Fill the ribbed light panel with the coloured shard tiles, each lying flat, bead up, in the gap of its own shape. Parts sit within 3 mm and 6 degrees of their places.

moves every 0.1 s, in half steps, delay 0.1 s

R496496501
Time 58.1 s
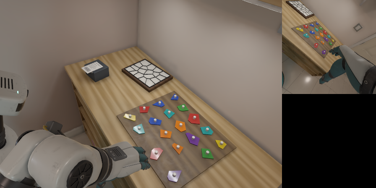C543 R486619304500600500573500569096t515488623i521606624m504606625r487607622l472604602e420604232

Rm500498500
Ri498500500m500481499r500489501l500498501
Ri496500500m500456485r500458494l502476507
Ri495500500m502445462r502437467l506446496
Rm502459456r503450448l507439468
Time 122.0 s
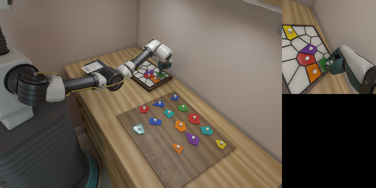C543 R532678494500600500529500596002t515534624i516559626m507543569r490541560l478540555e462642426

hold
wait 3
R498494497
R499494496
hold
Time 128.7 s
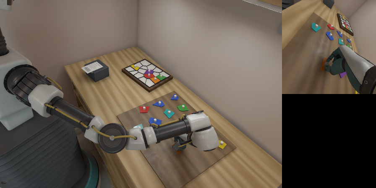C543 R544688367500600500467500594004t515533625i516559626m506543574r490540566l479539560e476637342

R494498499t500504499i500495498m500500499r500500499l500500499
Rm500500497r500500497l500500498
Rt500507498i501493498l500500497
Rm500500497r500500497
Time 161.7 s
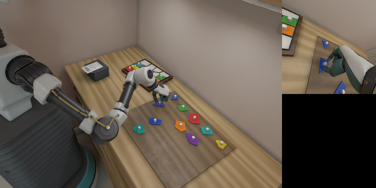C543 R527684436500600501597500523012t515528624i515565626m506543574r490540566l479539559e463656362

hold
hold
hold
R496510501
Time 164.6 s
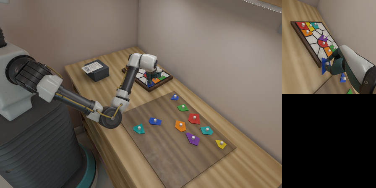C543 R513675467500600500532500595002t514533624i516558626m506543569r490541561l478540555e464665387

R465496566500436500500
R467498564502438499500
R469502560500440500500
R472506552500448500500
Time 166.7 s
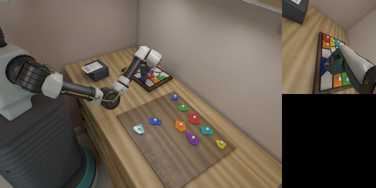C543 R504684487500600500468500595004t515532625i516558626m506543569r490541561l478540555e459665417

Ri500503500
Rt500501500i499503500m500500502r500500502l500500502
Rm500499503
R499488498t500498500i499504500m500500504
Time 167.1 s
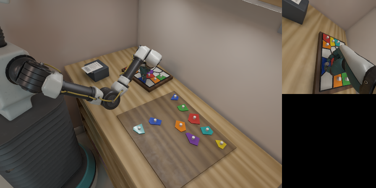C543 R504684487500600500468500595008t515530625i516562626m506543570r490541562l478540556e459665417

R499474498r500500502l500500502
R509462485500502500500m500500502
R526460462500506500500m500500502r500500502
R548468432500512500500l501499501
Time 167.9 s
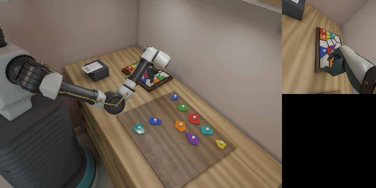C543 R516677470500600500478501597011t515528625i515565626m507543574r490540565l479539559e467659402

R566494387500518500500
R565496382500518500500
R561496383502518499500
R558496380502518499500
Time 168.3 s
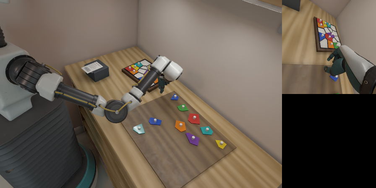C543 R532677445500600500491500600011t515528625i515566626m507543574r490540566l479539559e472648379

R556494377500518500500
R553494377500516500500
R552496378500516500500
R546502380499516498500
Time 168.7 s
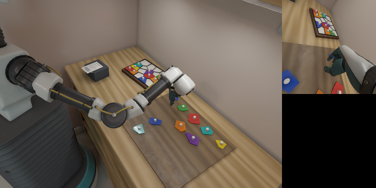C543 R542676425500600500501500600011t515528625i515566626m507543574r490540566l479539559e473640368

R541510387499516498500
R528520407499514498500
R516528436500508500500
R504528466500504500500
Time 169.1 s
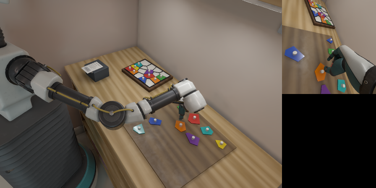C543 R551680402500600500512500599011t515528625i515566626m507543574r490540566l479539559e473634363

R499518488
hold
hold
hold
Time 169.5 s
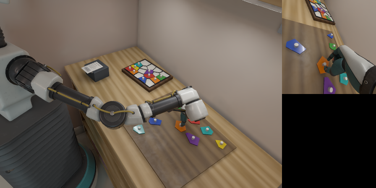C543 R553683399500600500513500599011t515528625i515566626m507543574r490540566l479539559e473635364

hold
hold
R490496500
hold
R489496499
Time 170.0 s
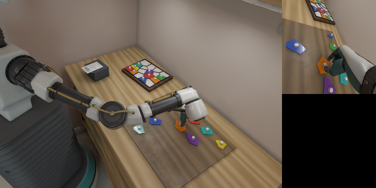C543 R552683399500600500513500599011t515528625i515566626m507543574r490540566l479539559e473635363

hold
hold
hold
R496508498
R496520498t501506500i501492500
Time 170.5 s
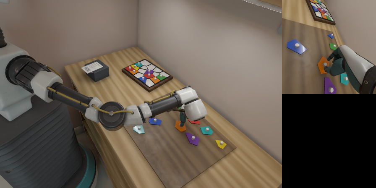C543 R552683399500600500513500599011t515528625i515566626m507543574r490540566l479539559e472635363

R494522499
R494514499t500506499i501492499
R493506498t500505499i501492499
Rt500503499i501494498m500500499
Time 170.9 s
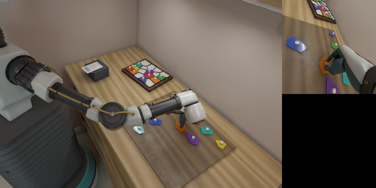C543 R552688399500600500513500599003t515533624i516558626m507543574r490540566l479539559e472637365

Rt501504499i501494498m500500497r500500498l500500498
R494498499r500500497
Rm500500497l500500497
Rm500500497r500501498
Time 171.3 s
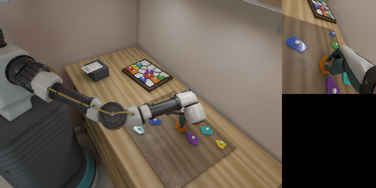C543 R552688399500600500513500599002t515533624i516557626m507543572r490540564l479539558e472637365

hold
R494490499m500500498r499501498l500501499
R494480499
R493460508500502500500
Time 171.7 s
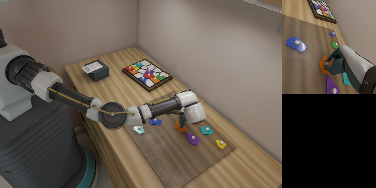C543 R552687399500600500513500599003t515533625i516557626m507543569r490541561l478540555e473636365

R492438522500504500500
R491432550500506500500
R490442584499510498500
R487462612500514500500
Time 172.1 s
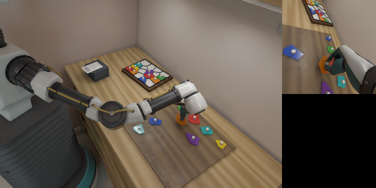C543 R552676408500600500517500599003t515533625i516557626m507543569r490541561l478540555e473635365

R485482624500516500500
R484492625502516499500
R481496624502516499500
R476496625502518499500
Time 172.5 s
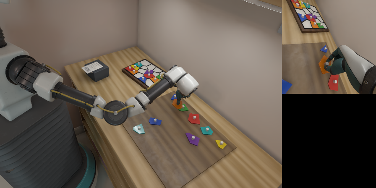C543 R549674432500600500527500596003t515533625i516557626m507543569r490541561l478540555e473644378

R474496625500518500500
R472496623499516498500
R470496623499516498500
R466498621500516500500
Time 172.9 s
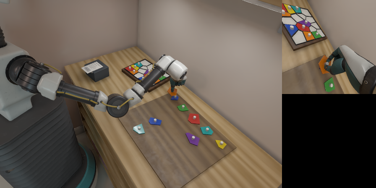C543 R545674457500600500538500592003t515533625i516557626m507543569r490541561l478540555e471652398

R463498621500516500500
R462496619502516499500
R457496620500516497500
R455496617499516498500
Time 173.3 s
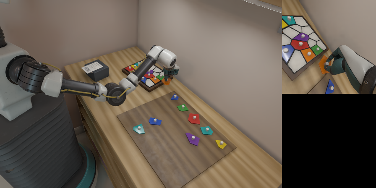C543 R539674477500600500547500588003t515533625i516557626m507543569r490541561l478540555e467655414

R450498618499518498500
R449496616500518500500
R446496616502518499500
R446496609499516498500
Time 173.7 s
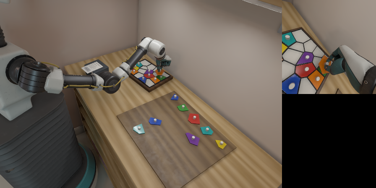C543 R528674503500600500558500581003t515533625i516557626m507543569r490541561l478540555e455652438

R445502602499516498500
R452506584502514499500
R463512562502510499500
R477510536
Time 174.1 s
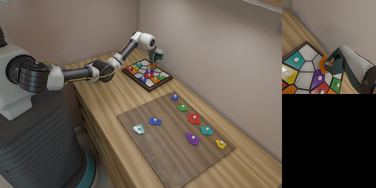C543 R520676519500600500565500576003t515533625i516557626m507543569r490541561l478540555e448648448

R488508514
hold
hold
hold
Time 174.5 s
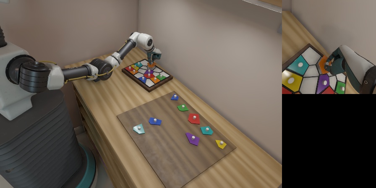C543 R518678523500600500566500575003t515533625i516557626m507543569r490541561l478540555e446646451

hold
hold
R500496497
hold
R500496497
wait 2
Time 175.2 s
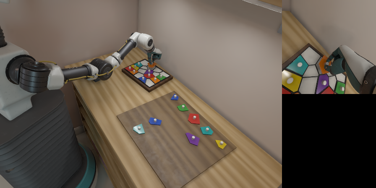C543 R519678522500600500566500575003t515533625i516557626m507543569r490541561l478540555e446646451

hold
R496506498500506500500
R494518499500512500500
R494522499
R496516498
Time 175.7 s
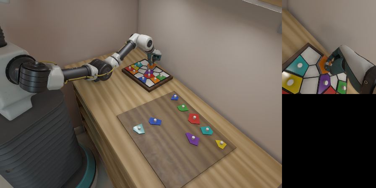C543 R519681523500600500570500572003t515533625i516557626m507543569r490541561l478540555e445648451

R498510497
R496508498t501504499i500497499
R497504500t500501500i500499500
Rt500499500i500501500
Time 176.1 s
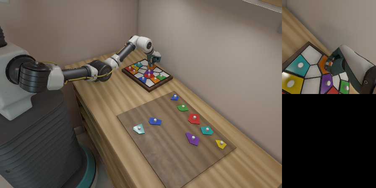C543 R519683523500600500570500572003t515532625i516557626m507543569r490541561l478540555e445648451

Rt500497500i500503500
Rt500497500i500503500
hold
Rt500501500i499503500m500500502r500500502l500500502
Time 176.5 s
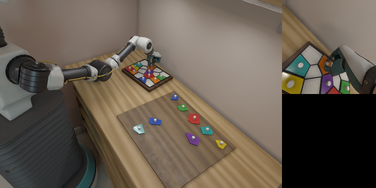C543 R519684523500600500570500572008t515529625i516561626m507543569r490541561l478540555e445648451

R496496498r500499503
R496488498t500499500i499505500m500500502
R496472498m500500502r500499503l500500502
R505462483500504500500m500500502r500500502
R517462456500508500500m500500502r500500502l501500501
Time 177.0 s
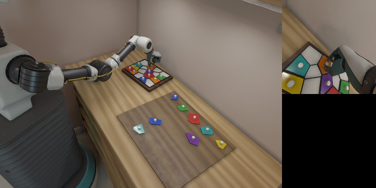C543 R519682523500600500570500572010t515529625i515565626m507543571r490540564l478540558e445648451

R532474424500514500500m499500502
R545482399500518500500l501499501
R552492385500522500500
R553494382500522500500
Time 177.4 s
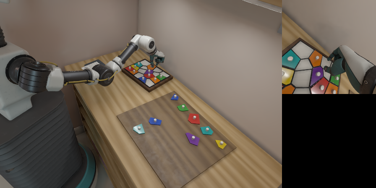C543 R526677507500600500577500564011t515529625i515566626m506543574r490540566l479539559e451655441

R551496384500522500500
R554494384500522500500
R554496384500522500500
R554494381498522501500
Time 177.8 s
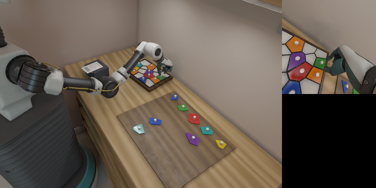C543 R537677485500600501585499552011t515529625i515566626m506543574r490540566l479539560e458660426

R554496381498522501500
R554494381499522498500
R553496382499522498500
R553496382500522500500
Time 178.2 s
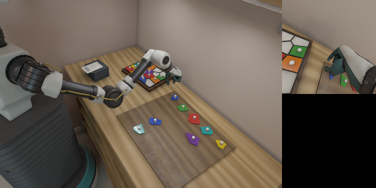C543 R547677465500600500591500541011t515529625i515566626m506543574r490540566l479539560e463660413

R553494382500522500500
R554494381500522500500
R554496381500522500500
R553496382500522500500
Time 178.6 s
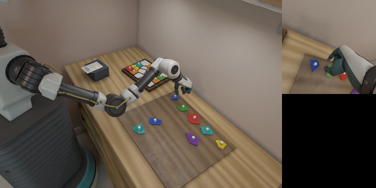C543 R558676442500600500596500527011t515529625i515566626m506543574r490540566l479539560e469657398

R551500386499522498500
R547508394499520498500
R537520415499516498500
R523530441499510498500
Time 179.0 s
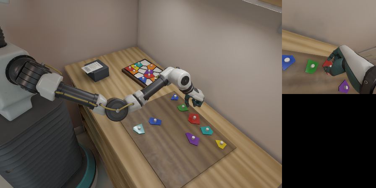C543 R569678417500600500599500511011t515529625i515566626m506543574r490540566l479539560e472650386

R509526470500506500500
R501516489
R498504497
hold
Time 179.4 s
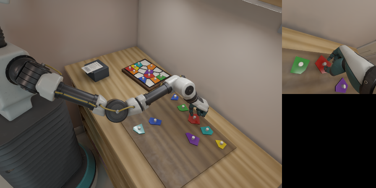C543 R572683412499600500600501508011t515529625i515566626m506543574r490540566l479539560e472651385

hold
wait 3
R496494501
R494494502
hold
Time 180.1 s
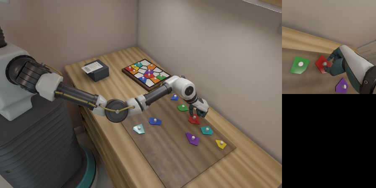C543 R572683412500600500600500508011t515529625i515566626m506543574r490540566l479539560e472651385

hold
hold
R497510500
R499522498500500497500t500506500i501493500
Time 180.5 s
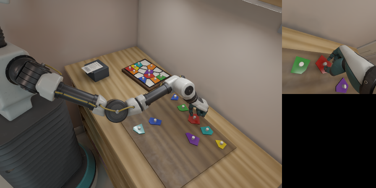C543 R572683412500600500600500508011t515529625i515566626m506543574r490540566l479539560e472651385

R497524500
R498514497t500506500i501492500
R496504498t500505500i500492500
Rt500503499i500496499
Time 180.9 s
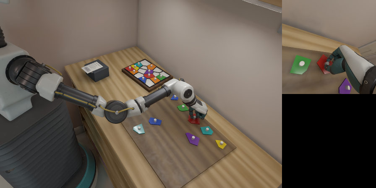C543 R572688412501600500600499508003t515534625i516559627m506543574r490540566l479539560e471652385

Rt500505498i500494497m500500498r500500498l500500498
Ri501494497m501500497r500500497
Rl501500497
Rm500500497r500500497
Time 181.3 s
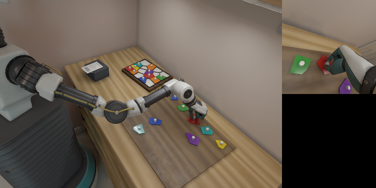C543 R572688412501600500600499508002t515534625i516558626m506544572r490540564l479539558e471653385

hold
R496488498m500500498r500501498l500501499
R496478498
R492458506500498500500
R485436522500496500500
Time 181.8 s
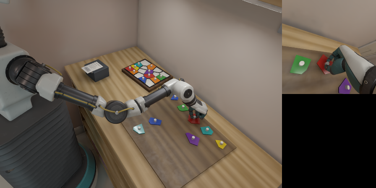C543 R572687412500600500600500508002t515534624i516558626m506544569r490540561l479540556e471652385

R470430552500490500500
R453444583500484500500
R440466608500480500500
R435482618500478500500
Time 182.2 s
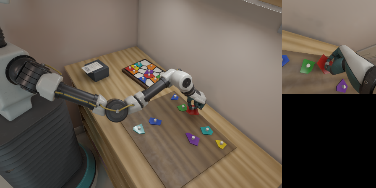C543 R567676421501600500599499514002t515534624i516558626m507544569r490541561l479540556e472651387

R434492620500476500500
R434496620500476500500
R436496619501476502500
R433496619501476502500
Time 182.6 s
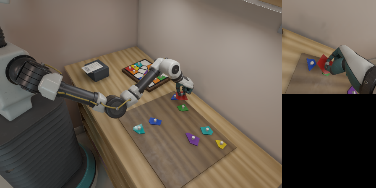C543 R554674447501600500595499530002t515534624i516558626m507544569r490541561l479540556e467659402

R434496620500476500500
R434498620500476500500
R436498619500476500500
R434496620500476500500
